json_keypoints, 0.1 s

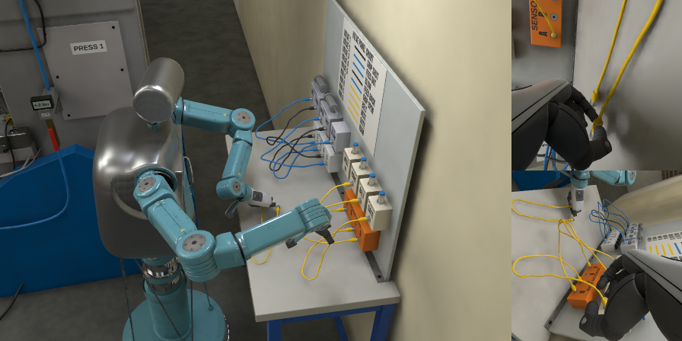R 533 -375 266, 50 0 -87, 0 100 0, 12, tips 17 28 106, 18 66 107, 6 43 74. L 405 50 17, 13 59 -80, -98 22 0, 2, tips 18 -34 106, 18 -58 108, 6 -43 69. Base. Camera 218 -1319 1245, 10 79 -61, 99 -14 -2
{"right": {"points": [473.5, -375.5, 369.8, 533.2, -391.2, 265.7, 533.2, -359.6, 265.7], "thumb": [17.2, 28.1, 106.4], "index": [17.7, 65.9, 107.1], "middle": [6.4, 43.5, 74.1]}, "left": {"points": [389.7, -20.9, 112.6, 394.6, 52.4, 17.1, 415.9, 47.7, 17.0], "thumb": [18.2, -34.0, 106.2], "index": [18.3, -58.4, 107.6], "middle": [6.3, -43.2, 69.2]}, "base": [0.0, 0.0, 0.000]}

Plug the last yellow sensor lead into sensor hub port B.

{"right": {"points": [473.3, -375.6, 369.9, 533.0, -391.3, 265.8, 533.0, -359.7, 265.9], "thumb": [17.5, 27.7, 106.2], "index": [17.7, 66.0, 107.2], "middle": [5.9, 43.5, 74.2]}, "left": {"points": [388.2, -25.9, 140.5, 393.9, 47.3, 45.1, 413.4, 43.0, 45.0], "thumb": [18.2, -42.0, 102.2], "index": [19.3, -50.4, 103.6], "middle": [6.3, -43.2, 66.2]}, "base": [0.0, -0.1, 0.000]}
